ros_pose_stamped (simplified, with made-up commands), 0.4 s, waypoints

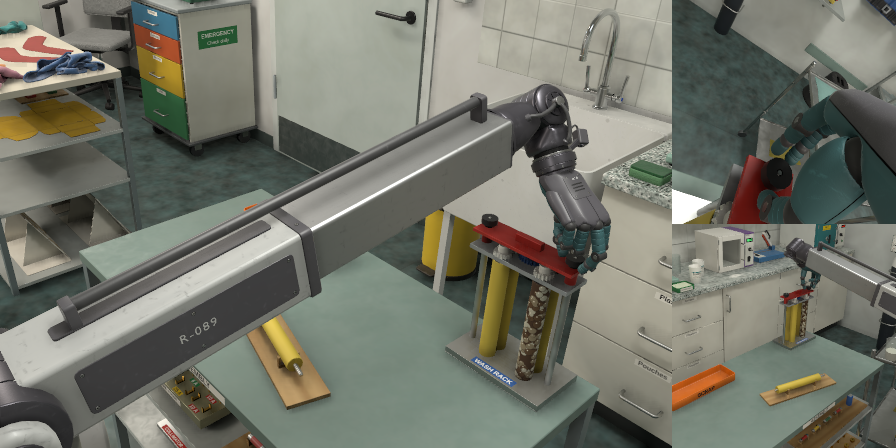R 853 77 273, 1 0 -100, 7 -100 0, 33, tips 15 23 122, 24 71 123, 6 72 123, -8 31 78, -19 32 71. Base. Camera 147 -568 818, 37 79 -49, 91 -41 2
pose: {position: {x: 0.8535, y: 0.0771, z: 0.2726}, orientation: {x: 0.999, y: 0.034, z: 0.007, w: 0.000}}
gripper: {position: 0.0331}
thumb: {thumb_x: 0.0150, thumb_y: 0.0234, thumb_z: 0.1215}
index: {index_x: 0.0238, index_y: 0.0714, index_z: 0.1229}
middle: {middle_x: 0.0063, middle_y: 0.0716, middle_z: 0.1228}
ring: {ring_x: -0.0083, ring_y: 0.0314, ring_z: 0.0778}
little: {little_x: -0.0185, little_y: 0.0321, little_z: 0.0706}
base: {forward: 0.0000, left: 0.0000, turn_left: 0.000}

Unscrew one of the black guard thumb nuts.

pose: {position: {x: 0.8532, y: 0.0763, z: 0.2715}, orientation: {x: 0.999, y: 0.049, z: 0.004, w: 0.001}}
gripper: {position: 0.0167}
thumb: {thumb_x: 0.0150, thumb_y: 0.0327, thumb_z: 0.1215}
index: {index_x: 0.0238, index_y: 0.0616, index_z: 0.1224}
middle: {middle_x: 0.0063, middle_y: 0.0618, middle_z: 0.1227}
ring: {ring_x: -0.0083, ring_y: 0.0314, ring_z: 0.0775}
little: {little_x: -0.0183, little_y: 0.0322, little_z: 0.0710}
base: {forward: 0.0002, left: -0.0001, turn_left: 0.000}
